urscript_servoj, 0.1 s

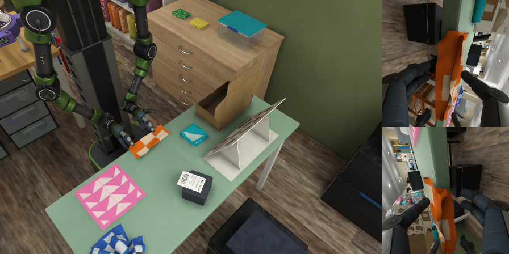R joints -59 -21 63 -126 -81 -32, 363 -123 -6, 91 6 -41, -41 0 -91, 56, tips 0 -37 146, 12 36 147, -12 36 147. L joints -75 -9 54 -114 -89 -41, 363 15 -5, 91 -7 -40, 40 -1 91, 56, tips 0 37 146, 12 -36 147, -12 -36 147. Torso joints 723. Base. Camera 1192 -524 1204, -45 46 -77, 70 71 2
servoj([-1.0320, -0.3701, 1.0937, -2.2018, -1.4221, -0.5637]) # right
rq_move(142) # right
set_thumb([0.000, -0.037, 0.146]) # right
set_index([0.012, 0.036, 0.147]) # right
set_middle([-0.012, 0.036, 0.147]) # right
servoj([-1.3133, -0.1496, 0.9349, -1.9897, -1.5581, -0.7139]) # left
rq_move(142) # left
set_thumb([0.000, 0.037, 0.146]) # left
set_index([0.012, -0.036, 0.147]) # left
set_middle([-0.012, -0.036, 0.147]) # left
set_torso([0.723])
set_base([0.000, 0.000, 0.0000])

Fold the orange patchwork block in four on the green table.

servoj([-0.9073, -0.3789, 1.1209, -2.3022, -1.3462, -0.5254]) # right
rq_move(135) # right
set_thumb([0.000, -0.038, 0.146]) # right
set_index([0.012, 0.037, 0.147]) # right
set_middle([-0.012, 0.038, 0.147]) # right
servoj([-1.2634, -0.1458, 0.9528, -2.0252, -1.5166, -0.7193]) # left
rq_move(135) # left
set_thumb([0.000, 0.038, 0.146]) # left
set_index([0.012, -0.037, 0.147]) # left
set_middle([-0.012, -0.037, 0.147]) # left
set_base([0.000, 0.000, -0.0001])
